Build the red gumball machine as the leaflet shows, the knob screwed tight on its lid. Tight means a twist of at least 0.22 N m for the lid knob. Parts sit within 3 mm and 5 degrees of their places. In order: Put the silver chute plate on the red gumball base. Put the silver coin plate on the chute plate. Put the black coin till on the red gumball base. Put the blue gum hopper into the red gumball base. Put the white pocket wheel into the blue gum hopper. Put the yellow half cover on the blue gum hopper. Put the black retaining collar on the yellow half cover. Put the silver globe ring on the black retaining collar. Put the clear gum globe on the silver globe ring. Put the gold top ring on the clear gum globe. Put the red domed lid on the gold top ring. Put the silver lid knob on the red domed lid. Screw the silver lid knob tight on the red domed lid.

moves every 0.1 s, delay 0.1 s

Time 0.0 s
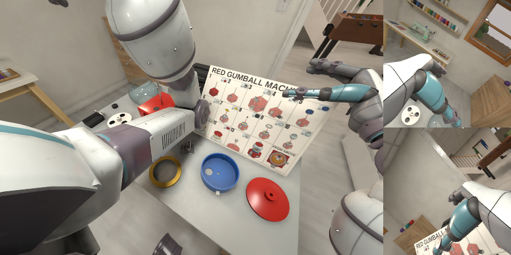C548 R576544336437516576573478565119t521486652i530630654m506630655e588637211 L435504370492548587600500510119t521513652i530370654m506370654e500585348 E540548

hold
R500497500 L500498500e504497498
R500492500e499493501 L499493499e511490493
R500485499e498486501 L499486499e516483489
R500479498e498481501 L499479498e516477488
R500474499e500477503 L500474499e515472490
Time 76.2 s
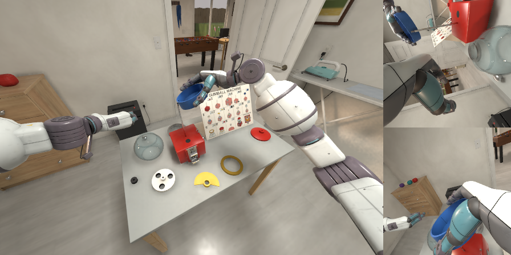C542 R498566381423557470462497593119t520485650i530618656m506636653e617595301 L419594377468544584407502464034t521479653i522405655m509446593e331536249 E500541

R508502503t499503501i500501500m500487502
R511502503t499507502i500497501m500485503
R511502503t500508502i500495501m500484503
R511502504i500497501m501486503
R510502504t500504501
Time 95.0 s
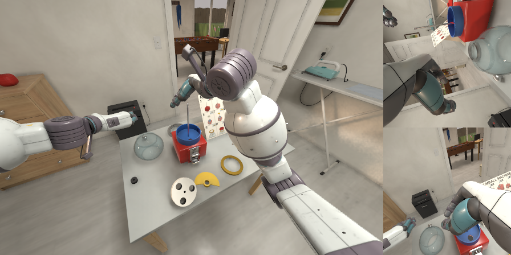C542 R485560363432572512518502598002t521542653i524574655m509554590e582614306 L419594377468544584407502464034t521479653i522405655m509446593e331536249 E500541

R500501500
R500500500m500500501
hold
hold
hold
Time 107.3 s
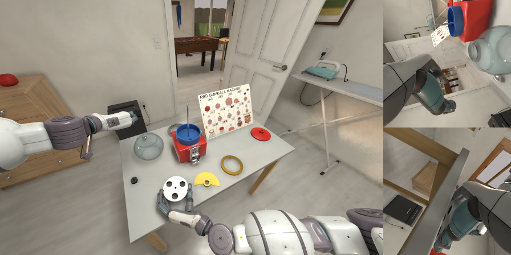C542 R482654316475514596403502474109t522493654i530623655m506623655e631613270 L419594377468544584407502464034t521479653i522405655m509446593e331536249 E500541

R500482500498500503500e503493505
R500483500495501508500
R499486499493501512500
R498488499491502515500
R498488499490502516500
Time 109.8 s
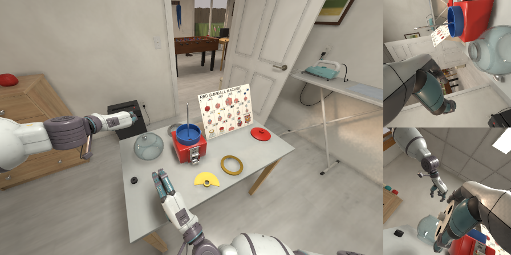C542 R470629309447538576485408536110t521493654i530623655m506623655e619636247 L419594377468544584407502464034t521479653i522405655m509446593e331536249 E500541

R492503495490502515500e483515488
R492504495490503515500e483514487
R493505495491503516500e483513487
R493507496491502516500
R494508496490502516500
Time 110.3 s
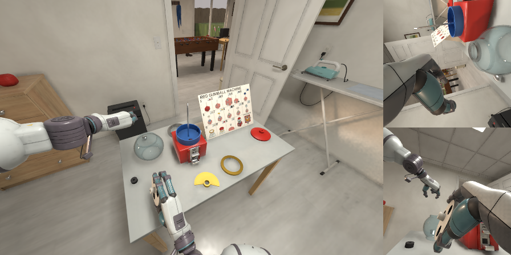C541 R466631306439535571513416552110t521493654i530623655m506623655e610643241 L419594377468544584407502464034t521479653i522405655m509446593e331536249 E500541

R494508496490502515500
R495509497490502515500
R495510497490502516500e486509489
R496509497490503516500e486509489
R496510497490503515500e486508488
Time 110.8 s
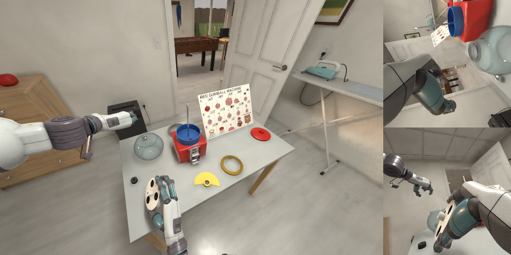C542 R463636304431528567540437567110t521493654i530623655m506623655e602648234 L419594377468544584407502464034t521479653i522405655m509446593e331536249 E500541

R496510498490502515500
R496510498491502516500
R497511498490502516500
R497511498490502515500
R498512498490502515500
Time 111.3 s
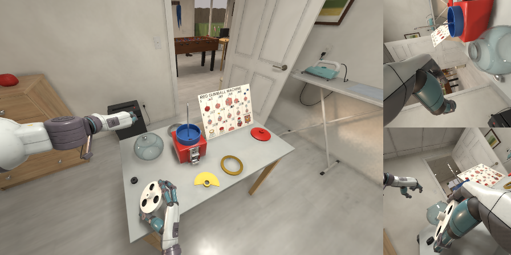C542 R461641303427519566556462574110t521493654i530623655m506623655e596652227 L419594377468544584407502464034t521479653i522405655m509446593e331536249 E500541

R498511498490503515500e489505490
R498511498490503515500
R499511499492502514500
R499515500495501509500
R500518500
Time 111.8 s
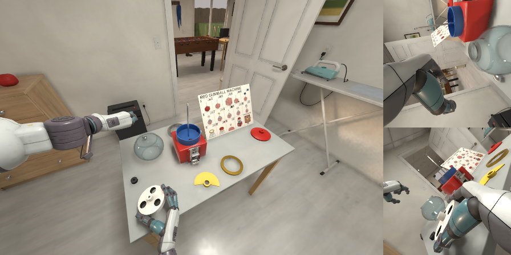C541 R460648302426511566565489575110t521493654i530623655m506623655e591654221 L419594377468544584407502464034t521479653i522405655m509446593e331536249 E500541

R500512500499500501500
R500504500499500500500
Rt501530503i498480503m502489500
hold
hold
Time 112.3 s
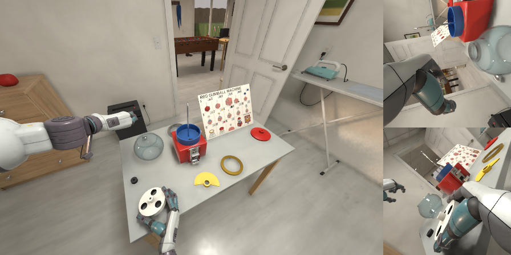C542 R460651302426511566565490575109t521493654i530623655m506623655e591654221 L419594377468544584407502464034t521479653i522405655m509446593e331536249 E500541

R502501501498493500500e516494512
R503502502497486501500
R504502502496484501500
R503503501495484501500
R502505500497489500500
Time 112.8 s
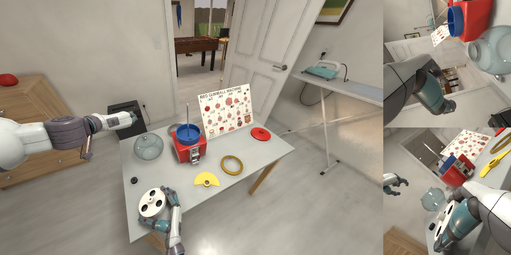C542 R460652302413513548548496588109t521493654i530623655m506623655e604648228 L419594377468544584407502464034t521479653i522405655m509446593e331536249 E500541

R502505500499494500500
hold
R500501500
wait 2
Rt501523504i498485503m501492501
Rt500507501i499495501m500497500
Rt501500500i500500501m500501500
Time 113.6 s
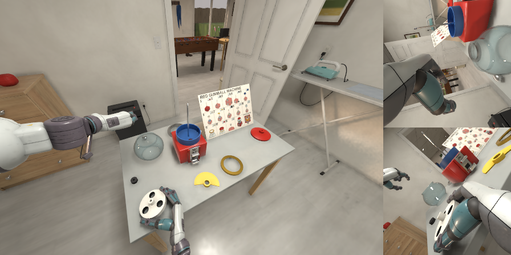C542 R461654302411514543543497590111t521492653i529624655m506623655e607647230 L419594377468544584407502464034t521479653i522405655m509446593e331536249 E500541

Rt500499500i501500500
Ri500501500m500501500
Rt500501500m500501500
Rt500499500i500502500m500503500
Rt500497499i500503499m500505500
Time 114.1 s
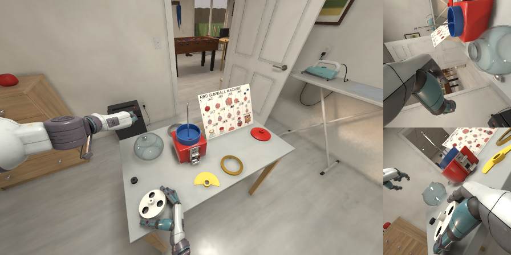C542 R461654302411514543543497590114t521491653i530626655m506625655e607647230 L419594377468544584407502464034t521479653i522405655m509446593e331536249 E500541

Ri500502499
Ri500503499m500503499
Rt501498500i500504499
Rm500501499
Rm500501500
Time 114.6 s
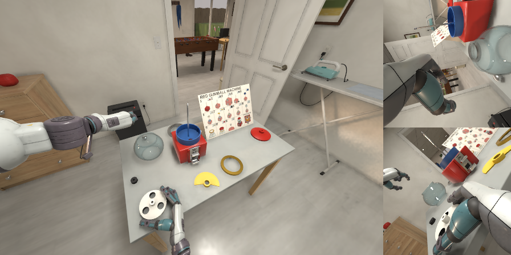C542 R461654302411514543543497590119t521486652i530629654m506630654e607647230 L419594377468544584407502464034t521479653i522405655m509446593e331536249 E500541

Ri500502499
R501500500t500498499i500502499m500502499
R506497497t500497498i500503498m500503498e507496501
R512492494m500503499e513493500
R516485492i500502499
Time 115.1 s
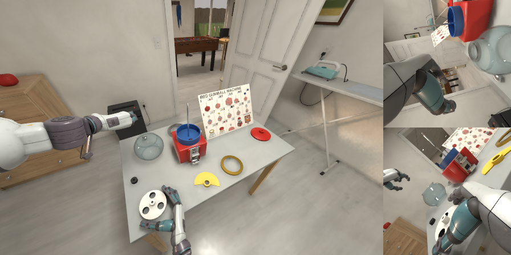C542 R463652301411514543543497590119t522484651i530631652m506633653e610645230 L419594377468544584407502464034t521479653i522405655m509446593e331536249 E500541

R517480492
R516481493
R512485494
R507492496
hold
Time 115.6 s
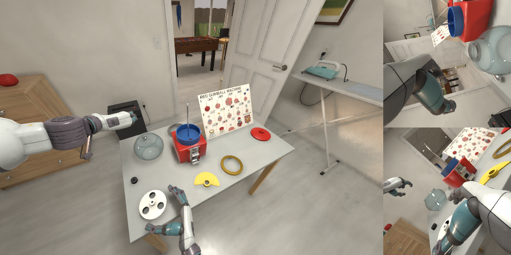C541 R470644297411514543543497590119t522483650i530633652m506634653e617641228 L419594377468544584407502464034t521479653i522405655m509445593e331536249 E500541

hold
hold
Rm500498500
Rt500500501i498499501m500479499
Rt500501501i495498501m500442483
Rt500503502i493497501m502428455
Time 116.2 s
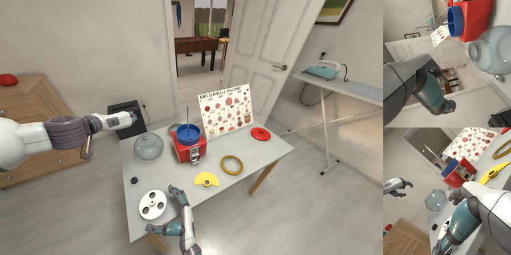C542 R470644297411514543543497590118t522483651i528633652m506609651e617641227 L419594377468544584407502464034t521479653i522405655m509446593e331536249 E500541

Ri494497500m503445448
Ri496498500
Rm501494484
Rm500498492
Rm500500493
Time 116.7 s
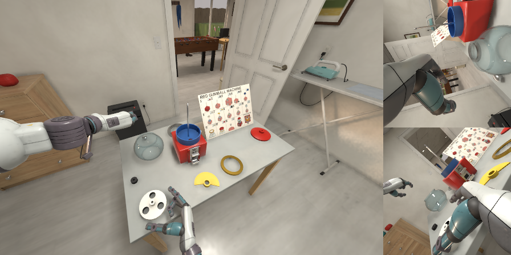C542 R470644297411514543543497590086t522486652i521630653m508554598e617641227 L419594377468544584407502464034t521479653i522405655m509446593e331536249 E500541

hold
hold
hold
R498498501499498497500t500508501i500490502e503497510
R497497503498495493500t500511501i500486502
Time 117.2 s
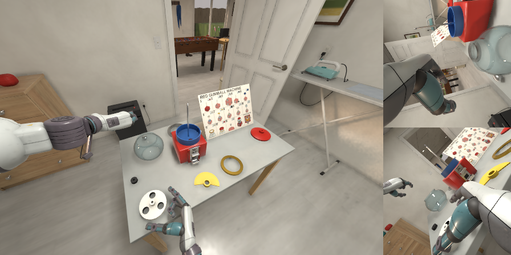C541 R470644297411515542542496591083t522488652i521628653m508555593e617641229 L419594377468544584407502464034t521479653i522405655m509446593e331536249 E500541

R495496506497493489500t500513501i500485502
R494496507496492487500t500512500i500488500
R493496507496491486500t500511500i500489500
R493497506495490485500t500511500i500489500e504487541
R493497506495490485500t500511500i500489500e502485545
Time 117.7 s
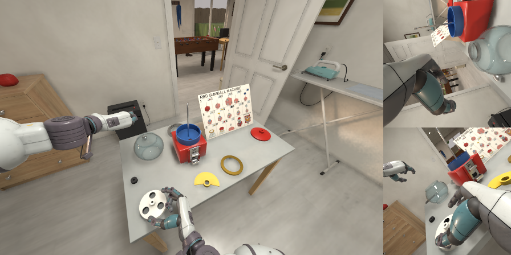C541 R467643300412539527527495596053t522507653i521606655m508555593e620636245 L419594377468544584407502463034t521479653i522405655m509446593e331536249 E500541

R493497507496490485500t500512500i500489500e499485545
R493498507496490485500t499511500i500489500e495484545
R492499507496490485500t500510500i501489500e493483545
R492499506496491485500t500510500i501495500e490483544
R493501504496491486500t500509500i500495500
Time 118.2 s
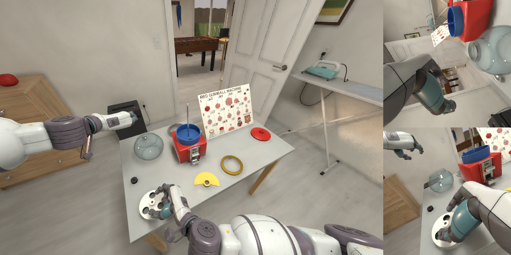C542 R463643303423563509509497600030t522522653i522590655m508554593e617628268 L419594377468544584407502463034t521479653i522405655m509446593e331536249 E500541

R495502503496493489500t500501500i500496500
R497501502497495492500t501509498i502485497m500500497
Rt500499500i500499500m500500501
Rt500502500i500499500m500500501
Rt500509499i500494499m500500499
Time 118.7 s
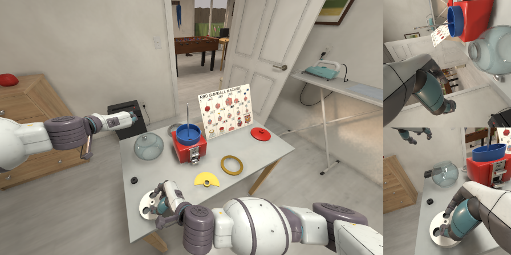C541 R462644303430572500501501600021t522528653i523585654m509554593e614624277 L419594377468544584407502464034t521479653i522405655m509446593e331536249 E500541

R500500500t499500501i499503501m500500501
hold
Rt500495501m500500501
R500501501t500498500i500503500
R496508503
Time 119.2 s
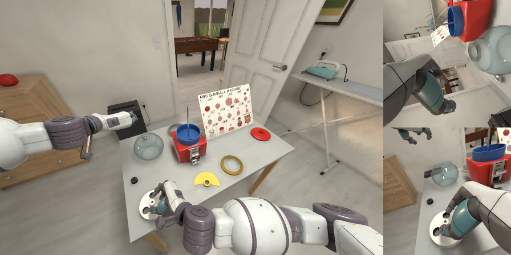C542 R462644303430572500501501600021t521529653i522587655m509554593e614624277 L419594377468544584407502464034t521479653i522405655m509446593e331536249 E500541

R493515504e495504501
R493517503
R495514502
R498508500
hold
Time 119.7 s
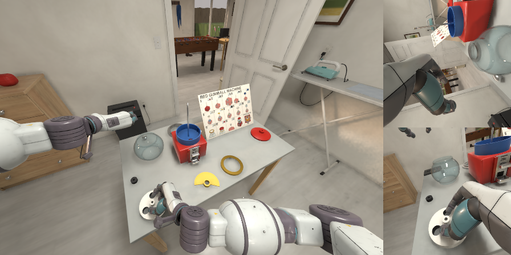C542 R459651305430572500501501600022t521529653i523587655m509554593e612626276 L419594377468544584407502464034t521479653i522405655m509446593e331536249 E500541

hold
Rt500502500i500498500
Rt500506500i500495500
Rt500509500i501491500
Rt500511500i501489500
Rt500503499i500496499
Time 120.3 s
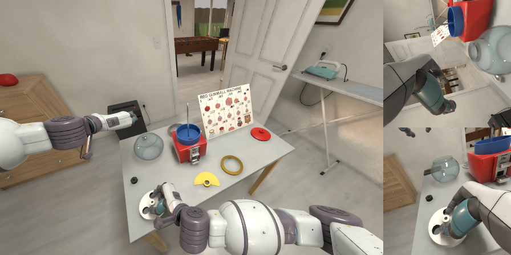C542 R459651304430572500501501600012t522535653i523581655m509554593e612626276 L419594377468544584407502464034t521479653i522405655m509446593e331536249 E500541

Rt501511496i502489496m500500497
Rt501519493i503481493m500499496
Rt502519494
Rm500500496
Rt502519494i503482494m500500496
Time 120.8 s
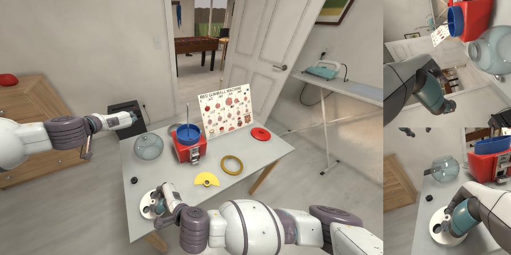C542 R459651304430572500501501600005t522540652i524576654m509554589e612626276 L419594377468544584407502464034t521479653i522405655m509446593e331536249 E500541

Rt502520494i503481494m500500496
Rt502521493i503480493m500500496
Rt503522493i504479493m500500496
R500498500t503523493i504478492m500500496
R500488501t503523492m500500496
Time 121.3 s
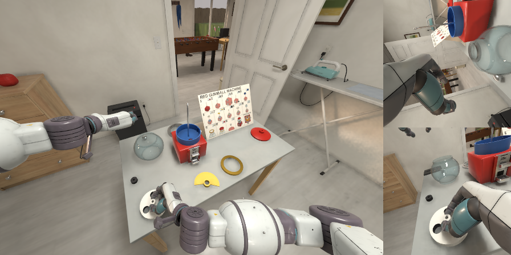C542 R459651304430572500501501600004t521540652i524576654m509554583e612626276 L419594377468544584407502464034t521479653i522405655m509446593e331536249 E500541

R500475502500499499500t503524492i503477491m500501497e498492513
R503463506i503476491e499485520
R505454510500499500500t504526491i504474490m500502499e501480524
R508451515t504527490i505473489e504476526
R509451519500499500500e505472527
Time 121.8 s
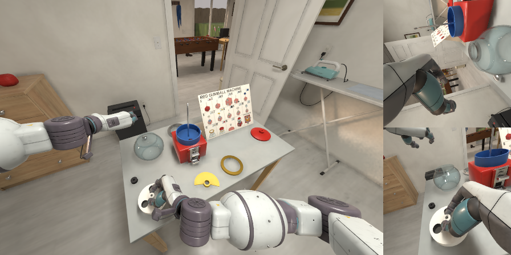C542 R461634308430572499500501600005t521541652i524576654m509556579e612618286 L419594377468544584407502464034t521479653i522405655m509445593e331536249 E500541

R510452522e507469526
R511453523500498500500e509467524
R512455525e511465521
R513456527e512464519
R514456528500499500500e513463516
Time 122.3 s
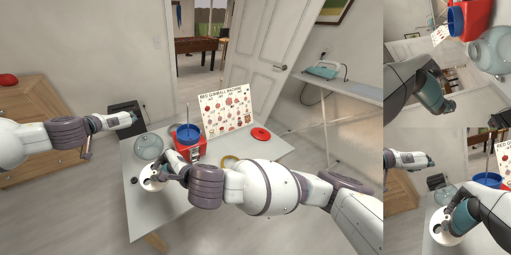C542 R467609320430572498498501600005t521541652i525576654m509556579e617600298 L419594377468544584407502464034t521479653i522405655m509446593e331536249 E500541

R515457529e514464513
R515458531500499500500e514464510
R515459531e514466508
R516461532500499500500e514468506
R516461533e512470505
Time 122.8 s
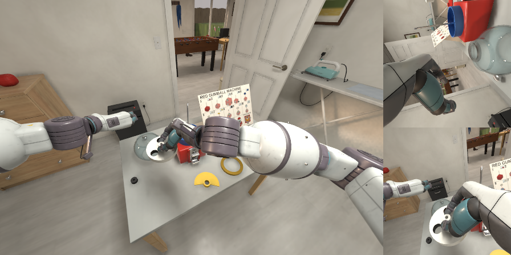C542 R475586336431572497496501600005t521541652i525576654m509556579e624582304 L419594377468544584407502464034t521479653i522405655m509446593e331536249 E500541

R517462535501499500500e512471503
R517463536t505527490e510473502
R518465537500499501500e508475501
R519466538500499501500
R519469539
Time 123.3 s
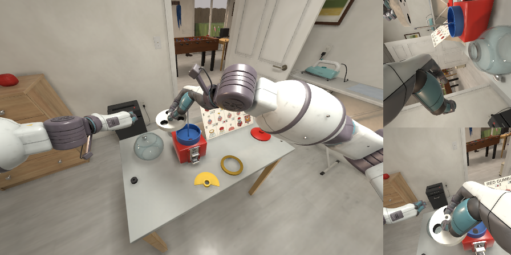C541 R484566356430572495494501600005t522541652i525576654m509556579e629567305 L419594377468544584407502464034t521479653i522405655m509446593e331536249 E500541

R519470540
R520475543500499500500
R520482543e501488502
R517501534
R512519523501500500500
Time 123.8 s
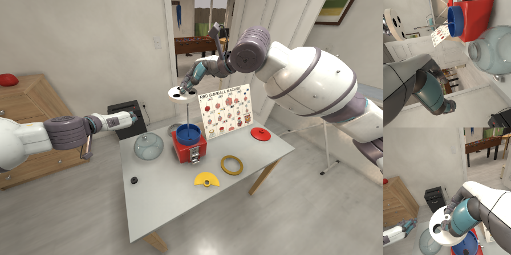C542 R494553378430572494492501600005t522541652i525576654m509556579e630561306 L419594377468544584407502464034t521479653i522405655m509445593e331536249 E500541

R506528511
R502524504
R500514500
hold
R500500499
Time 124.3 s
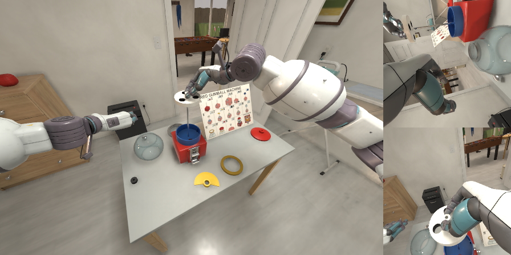C542 R497564382430572494492501600005t522541652i525576654m509556579e631567304 L419594377468544584407502464034t521479653i522405655m509446593e331536249 E500541

hold
Rt506527490
hold
R500500500
R499503500498499500500
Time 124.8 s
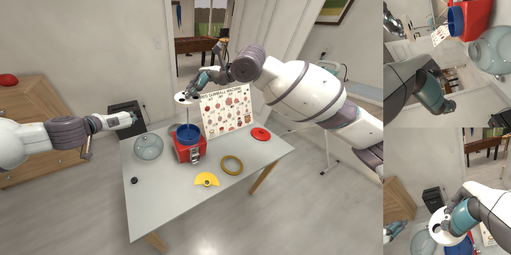C542 R497564382431572494492500600005t524540652i525575654m509556579e631567304 L419594377468544584407502464034t521479653i522405655m509446593e331536249 E500541

R499506500497499499500
R499507501497499499500
R500506501
R500506500500500500500
R500506500
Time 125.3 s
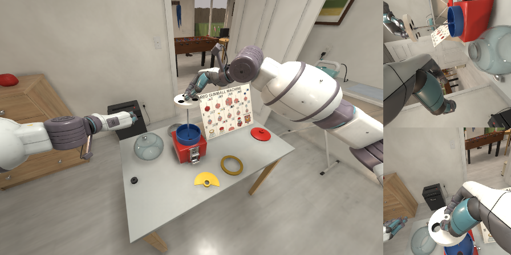C542 R496567382431572491491504599005t525540652i525575654m509556579e630567304 L419594377468544584407502464034t521479653i522405655m509446593e331536249 E500541

R500506500
Rt501528489i503474489
hold
hold
hold
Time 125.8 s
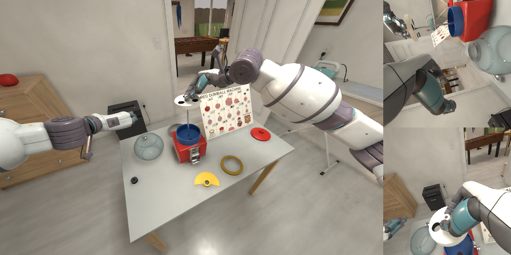C542 R496569382431572491491504600005t524540652i524575654m509556579e630568304 L419594377468544584407502464034t521479653i522405655m509446593e331536249 E500541

hold
hold
hold
R500513500e503503497
R501526500e504509494
